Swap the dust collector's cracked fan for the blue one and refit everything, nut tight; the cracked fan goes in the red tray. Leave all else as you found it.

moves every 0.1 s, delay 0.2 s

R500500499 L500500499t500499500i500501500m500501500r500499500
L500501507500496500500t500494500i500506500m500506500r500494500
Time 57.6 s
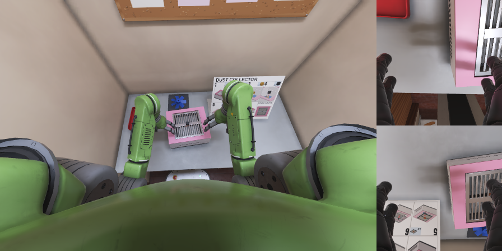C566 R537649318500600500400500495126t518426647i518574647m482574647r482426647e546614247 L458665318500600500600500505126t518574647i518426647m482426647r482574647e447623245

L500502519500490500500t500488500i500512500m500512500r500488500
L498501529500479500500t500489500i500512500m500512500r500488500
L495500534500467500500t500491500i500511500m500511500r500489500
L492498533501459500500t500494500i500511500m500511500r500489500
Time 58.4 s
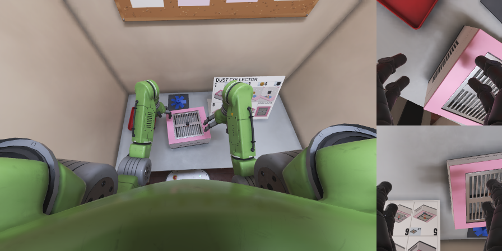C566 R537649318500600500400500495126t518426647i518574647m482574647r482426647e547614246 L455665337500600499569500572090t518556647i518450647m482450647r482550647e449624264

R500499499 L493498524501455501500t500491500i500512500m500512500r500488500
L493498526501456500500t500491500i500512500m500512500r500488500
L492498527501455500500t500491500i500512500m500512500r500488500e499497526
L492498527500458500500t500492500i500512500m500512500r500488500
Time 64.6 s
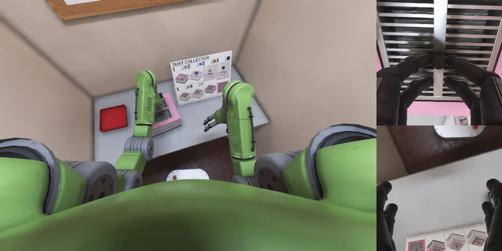C566 R537649318500600500400500495126t518426647i518574647m482574647r482426647e546614246 L449675358500600500459500591017t518516647i518482647m482486647r482515646e448629283

Lm500505500r500495500
Lm500505500r500495500
Lm500499500r500495500
Lt500498499i500504499m500504498r500496498
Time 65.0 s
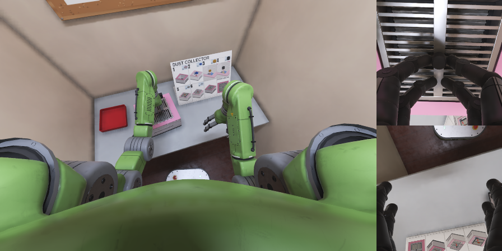C566 R537649318500600500400500495126t518426647i518574647m482574647r482426647e547614246 L449675358500600500459500591019t518517646i518482647m482490647r482509647e448629283

Lt500494498i500509497m500509496r500491496
Lm500510496
Li500509497m500511496r500491496
Lt500494498i500510497m500512495r500490495
Lt500493497i500511496m500513494r500488494
Lt500492497i500512496m500514494r500487494
Lt500491497i500513495m500516493r500485493
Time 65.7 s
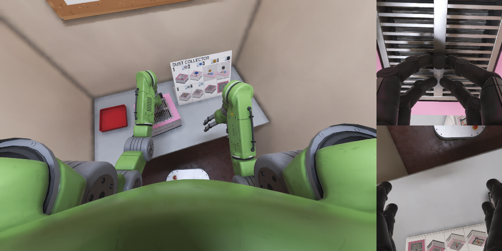C566 R537649318500600500400500495126t518426647i518574647m482574647r482426647e546614247 L449675358500600500459500591015t518515646i518484646m482490647r482509647e448629283

L500496499t500490496i500514494m500517492r500484492
L500489499i500516494m500518492r500483492
L503481500t500488495i500517493m500516492r500485492
L507475500t500489496m500515493r500486493
L515476499500501500500t500490496i500514494m500513494r500488494
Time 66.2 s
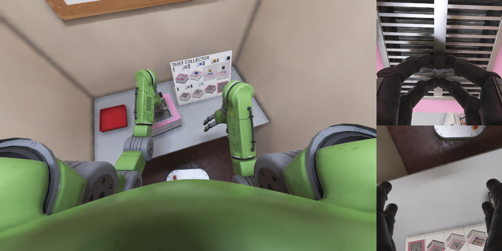C566 R537649318500600500400500495126t518426647i518574647m482574647r482426647e547614246 L450671358500600500459500591015t518515646i518484646m482494645r482505645e448627283

L525483500t500489496i500516494m500515493r500486493
L536491500499502500500t500487495i500518492m500517491r500484492
L543496501t500486494i500521491m500519490r500482490
L549498501500502500500t500485493i500522490m500520489r500481489
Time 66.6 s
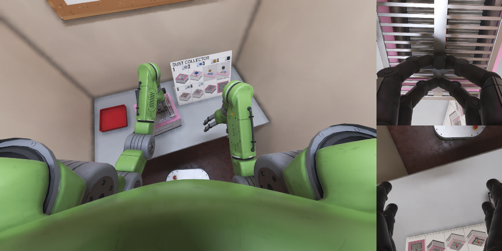C566 R537649318500600500400500495126t518426647i518574647m482574647r482426647e547614246 L459664358500600500460500592015t518515646i518484646m482494645r482505645e451624285

L553499501500503500500r500480489
L555499501500503500500m500520489
L555499500501503499500
L553499500501503499500
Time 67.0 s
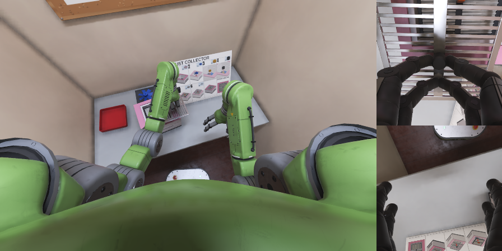C566 R537649318500600500400500495126t518426647i518574647m482574647r482426647e546614246 L480664359499600499463500593014t518514646i518484646m482494645r482505645e460623288

L550499500500503499500
L544502501
L536507501501502499500
L528516500
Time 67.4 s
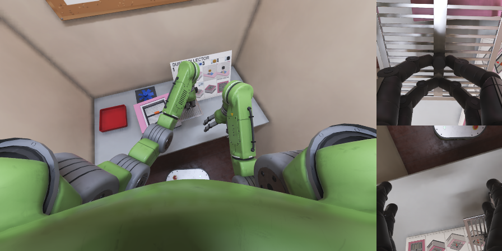C566 R537649318500600500400500495126t518426647i518574647m482574647r482426647e546614246 L501665360500600499467501594014t518514646i518484646m482494645r482505645e469621293

L520526500
L515536500
L513543500501501500500
L511546499
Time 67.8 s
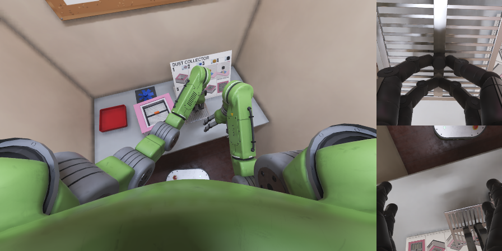C566 R537649318500600500400500495126t518426647i518574647m482574647r482426647e546614246 L511675360500600499468500595014t518514646i518484646m482494645r482505645e474622294

L509544499
L506539500
L503533500
L500526499
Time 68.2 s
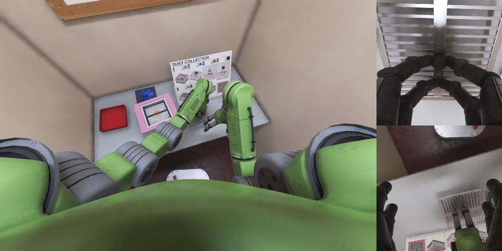C566 R537649318500600500400500495126t518426647i518574647m482574647r482426647e546614246 L516693360499600500469500595014t518514646i518484646m482494645r482505645e476623295

L498519499
L498512500
L498505499500500499500
hold
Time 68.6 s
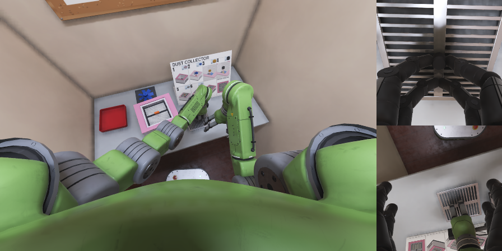C566 R537649318500600500400500495126t518426647i518574647m482574647r482426647e546614246 L516702360499600500469500595014t518514646i518484646m482494645r482505645e477623296

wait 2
L499500499t500493497i500512496m500511495r500490495
Lt500501500i500501500m500501500r500499500
Li500499500m500499500r500501500
Lt500501500i500498500m500498500r500501500
Lt500502500i500498500m500498500r500502500
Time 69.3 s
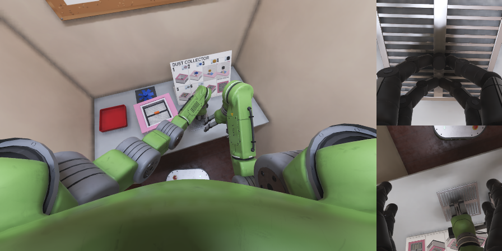C566 R537649318500600500400500495126t518426647i518574647m482574647r482426647e546614246 L516702360500600500469500595018t518516646i518483646m482493646r482507646e477623296

Lt500503500i500497500m500497500r500502500
Lt500507500i500492500m500488500r500512500
L499500499t500507500i500490500m500483500r500513500
Lt500507501i500490501m500483501r500512501
Lt500505501m500492501
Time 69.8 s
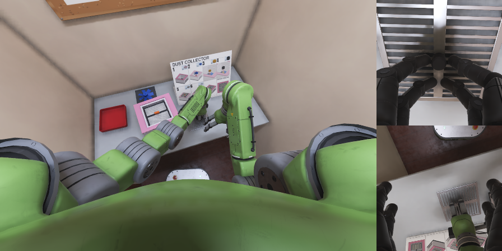C566 R537649318500600500400500495126t518426647i518574647m482574647r482426647e546614246 L516702360500600500469500595029t518522646i518477646m482484646r482515645e477623296

L499495499t500500501i500498501m500499501r500504501
L499487499t500497499i500504499m500504499r500497499
L499476500t500490497i500514496m500513496r500487496
L496469499t500485495i500523493m500521492r500479492
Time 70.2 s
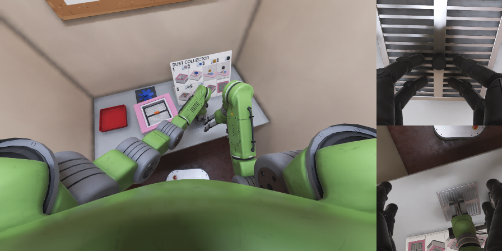C566 R537649318500600500400500495126t518426647i518574647m482574647r482426647e546614246 L516700360500600500469500595035t518524647i518473647m482477646r482521646e477623295

L490465499t500501501i500501501m500497501r500505501
L480465498500499500500
L469466498i500489504m500487505r500515505
L460467498499499501500
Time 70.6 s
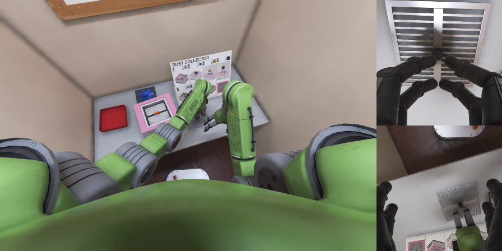C566 R537649318500600500400500495126t518426647i518574647m482574647r482426647e546614246 L512687360500600501468500595021t518519646i518483645m482483645r482516645e473625293

L457468498499498501500
L455467498
L455469498499498500500
L453471498499497500500
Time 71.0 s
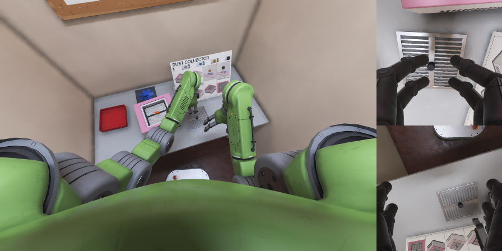C566 R537649318500600500400500495126t518426647i518574647m482574647r482426647e546614246 L495674360500600501466499594029t518522646i518478646m482478647r482522647e466626290

L451478497499497501500
L448487497499497501500
L447496498499497501500
L448500498
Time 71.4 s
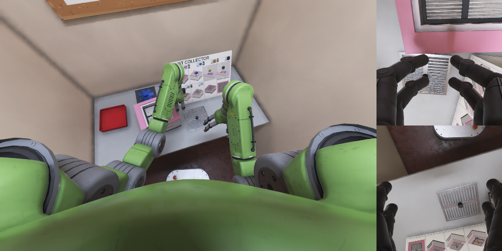C566 R537649318500600500400500495126t518426647i518574647m482574647r482426647e546614246 L476664359501600501463500593029t518522647i518478646m482478647r482522647e457625287

L454502498500498501500
L461504497500498501500
L468506498
L475507498
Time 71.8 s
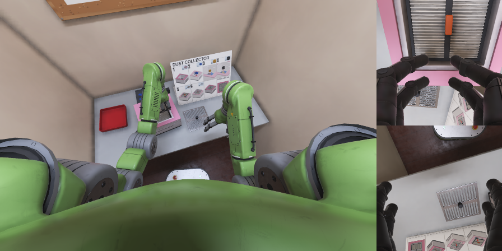C566 R537649318500600500400500495126t518426647i518574647m482574647r482426647e547614246 L457665358501600500460500592029t518522647i518478646m482478647r482522647e451626285

L484505498
L492501499500499501500
hold
L500499499
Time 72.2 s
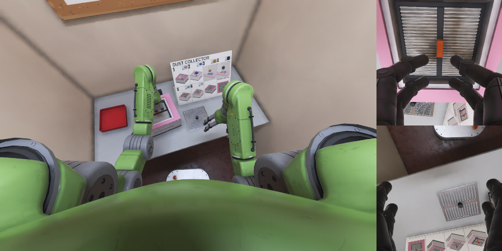C566 R537649318500600500400500495126t518426647i518574647m482574647r482426647e547614246 L449667358500600500459500591029t518522647i518478646m482478647r482522647e448627284

hold
L500505499t500499500i500502500m500503500r500498500
L500514499t500493498i500509497m500510497r500490497
L500521499t500498499i500502499m500503499r500497499
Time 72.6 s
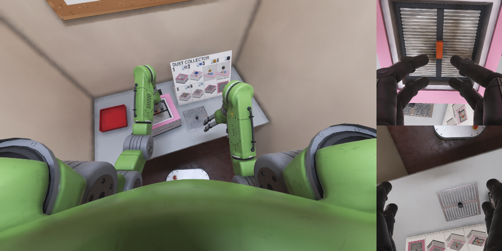C566 R537649318500600500400500495126t518426647i518574647m482574647r482426647e546614246 L449668358500600500459500591028t518522647i518478646m482478647r482522647e448627284

L500523499t500493498i500510497m500510497r500490497
L500520499t500502502i500497502m500496502r500504502
L500516499
L500510498t500504501m500494502r500506502
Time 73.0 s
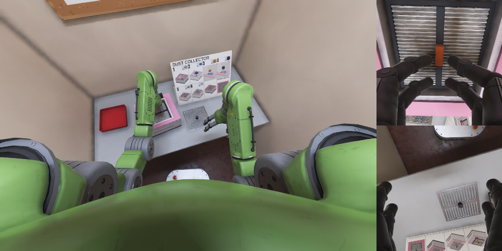C566 R537649318500600500400500495126t518426647i518574647m482574647r482426647e547614246 L449677358500600500459500591015t518516645i518485644m482486645r482515645e448631283

Lt500502500
L500500499
L500500499
hold
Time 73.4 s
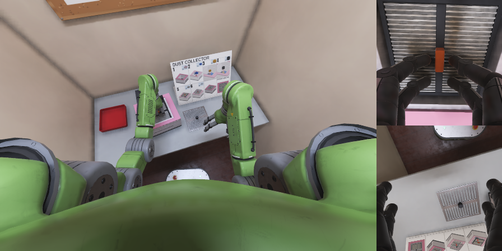C566 R537649318500600500400500495126t518426647i518574647m482574647r482426647e547614246 L449680358500600500459500591024t518520647i518480647m482480647r482520647e448632282

Lt500495500i500505500m500506500r500495500
hold
Lt500495500i500505500m500506500r500495500
Lt500495500i500505500m500506500r500494500
Lt500495500i500505500m500506500r500495500
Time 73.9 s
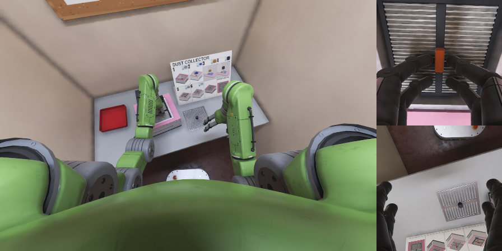C566 R537649318500600500400500495126t518426647i518574647m482574647r482426647e547614246 L449680358500600500459500591015t518516647i518484647m482485647r482516647e448632282

Lt500495500i500505500m500506500r500494500
Lt500499500i500501500m500506500r500494500
Lm500506500r500494500
Lt500500499r500494499
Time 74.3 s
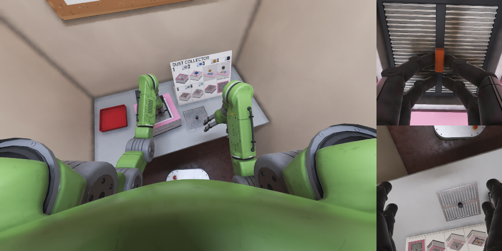C566 R537649318500600500400500495126t518426647i518574647m482574647r482426647e547614246 L449680358500600500459500591009t518512647i518487647m482492647r482510647e448632282

Lt500492497i500510496m500508496r500493496
Lt500486495i500519492m500516491r500485492
Lt500482492i500525487m500522486r500479487
Lr500479488
Li500525488
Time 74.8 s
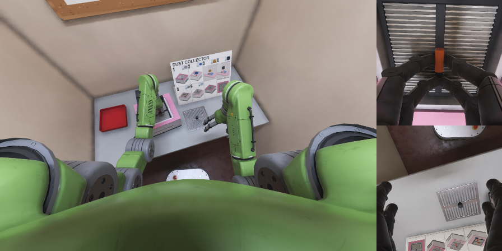C566 R537649318500600500400500495126t518426647i518574647m482574647r482426647e547614246 L449680358500600500459500591006t518510646i518488647m482496646r482506645e448632282

Lm500520488
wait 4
L500498498
hold
hold
hold
L500492499
L500484499
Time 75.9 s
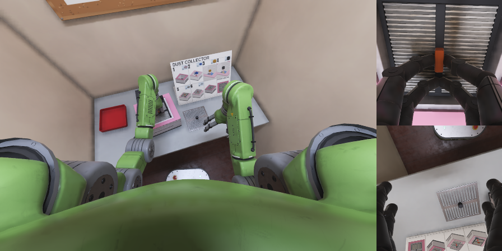C566 R537649318500600500400500495126t518426647i518574647m482574647r482426647e547614246 L449680357500600500459500591006t518511647i518488647m482496646r482506645e448632282

L500475499
L500470499
L496468499
L490470500
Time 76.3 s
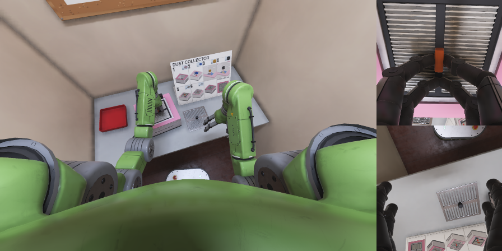C566 R537649318500600500400500495126t518426647i518574647m482574647r482426647e547614246 L449672357500600500459500591006t518510647i518488647m482496646r482506645e448629283

L479478500
L469487500500501500500
L459495498
L453498496500502500500
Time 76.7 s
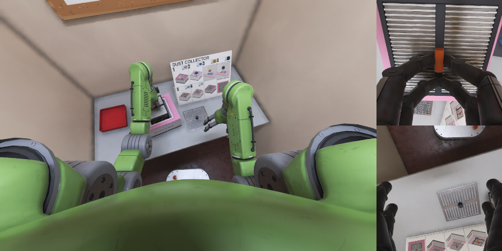C566 R537649318500600500400500495126t518426647i518574647m482574647r482426647e546614246 L443662358500600500459500591006t518510647i518488647m482496646r482506645e445624284

L449499491
L448499487500502500500
L448499481500503501500
L451499475500503501500
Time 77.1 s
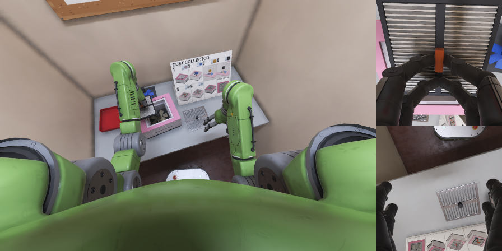C566 R537649318500600500400500495126t518426647i518574647m482574647r482426647e547614246 L424661355501600500461500592006t518510647i518488647m482496646r482506645e438622283

L455502469500502501500
L458507466500502501500
L464515464499502501500e495504477
L470524463499502500500e499508476
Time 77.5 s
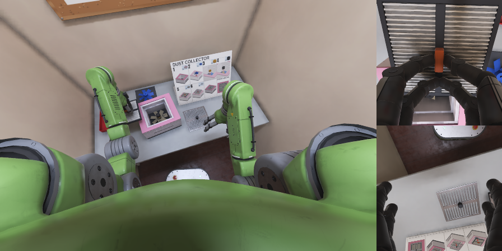C566 R537649318500600500400500495126t518426647i518574647m482574647r482426647e547614246 L404662345500600501464500593006t518510647i518488647m482496646r482506645e433623276

L476531463500502500500e503513475
L480535463500502501500
L483536462
L485534462
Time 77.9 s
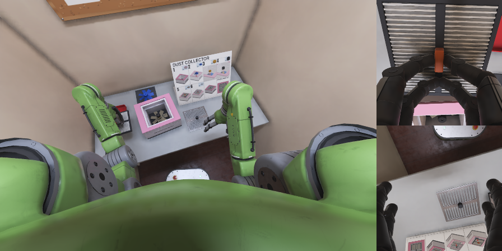C566 R537649318500600500400500495126t518426647i518574647m482574647r482426647e547614247 L392673330501600501467500595006t518510647i518488647m482496646r482506645e434628266

L489534466
L492533472500501501500
L495530482
L498527490
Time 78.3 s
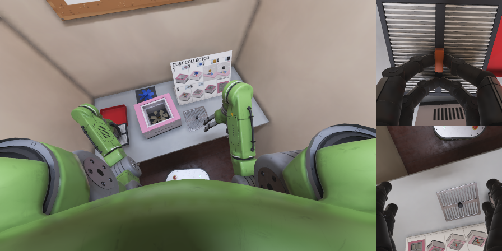C566 R537649318500600500400500495126t518426647i518574647m482574647r482426647e547614247 L386688316500600500468500595006t518510647i518488647m482496646r482506645e437633258

L500522496
L500516498
L500507500
L500502499500500500500
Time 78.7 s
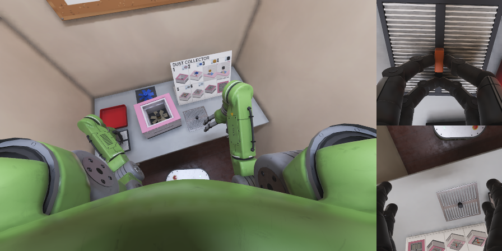C566 R537649318500600500400500495126t518426647i518574647m482574647r482426647e547614247 L385699312500600500469500595006t518510647i518488647m482496646r482506645e438636256

L501499499
L501499499
hold
hold
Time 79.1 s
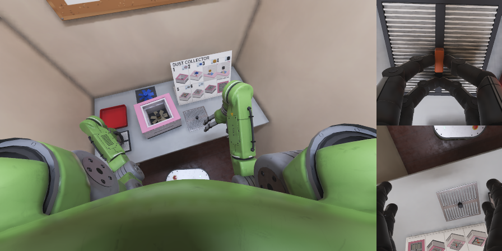C566 R537649318500600500400500495126t518426647i518574647m482574647r482426647e547614247 L385700312500600500469500595007t518511647i518488647m482495646r482506646e438636256

Lt500492497i500513495m500511495r500489495
Lt500501500i500501500m500501500r500499500
Li500499500m500499500r500501500
Lt500501500i500498500m500499500r500501500
Lt500501499i500498499m500498499r500502499
Lt500502499i500498499m500498499r500502499
Lt500508499i500493499m500489500r500509500
Lt500506500i500495500m500489501r500509501
Lr500508501
